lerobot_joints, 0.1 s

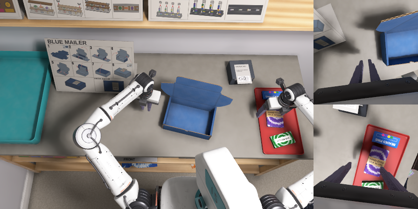R joints 119 54 -123 87 106 -82 19, 507 -367 874, 2 -1 -100, 14 -99 1, 111. L joints 125 40 -123 91 116 -82 29, 494 245 921, 0 0 -100, -21 -98 0, 20. Torso joints 257. Base. Camera 8 183 2127, 39 1 -92, 4 -100 1
{"right_j1.pos": 118.9, "right_j2.pos": 53.7, "right_j3.pos": -123.1, "right_j4.pos": 86.6, "right_j5.pos": 106.2, "right_j6.pos": -81.6, "right_j7.pos": 19.1, "right_grip.pos": 87, "left_j1.pos": 124.8, "left_j2.pos": 40.3, "left_j3.pos": -122.8, "left_j4.pos": 91.1, "left_j5.pos": 116.1, "left_j6.pos": -81.8, "left_j7.pos": 29.4, "left_grip.pos": 16, "t1.pos": 257.3, "forward.pos": 0.0, "left.pos": 0.0, "turn_left.pos": 0.0}

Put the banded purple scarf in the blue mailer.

{"right_j1.pos": 115.2, "right_j2.pos": 52.2, "right_j3.pos": -122.5, "right_j4.pos": 75.0, "right_j5.pos": 107.6, "right_j6.pos": -82.7, "right_j7.pos": 17.9, "right_grip.pos": 87, "left_j1.pos": 124.8, "left_j2.pos": 40.4, "left_j3.pos": -122.8, "left_j4.pos": 91.3, "left_j5.pos": 116.1, "left_j6.pos": -81.7, "left_j7.pos": 29.3, "left_grip.pos": 16, "t1.pos": 257.4, "forward.pos": 0.2, "left.pos": 0.0, "turn_left.pos": 0.0}
